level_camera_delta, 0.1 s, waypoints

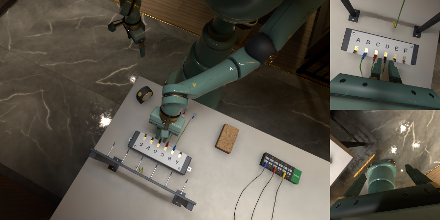R -109 728 594, 0 100 0, -53 0 85, 110. L 9 710 160, -18 91 -37, -90 1 44, 20. Base. Camera 802, 3 93 35, 100 -3 0

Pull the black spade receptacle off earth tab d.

R500500500 L499504498499502499500 B500500500
